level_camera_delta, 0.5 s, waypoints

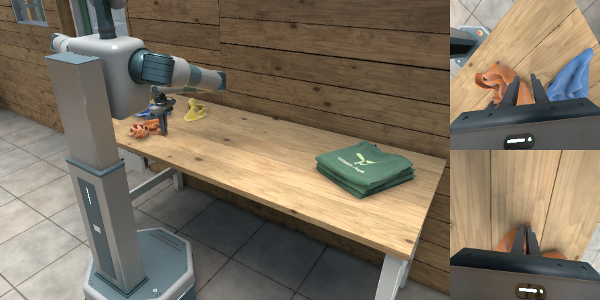R -360 832 1782, 0 100 0, -61 0 -80, 6. L -557 729 1903, 1 100 0, -32 0 95, 32. Base. Camera 1648, -1 47 88, 100 3 0

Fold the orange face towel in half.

R501497500501500499501 L500501500 B500500500
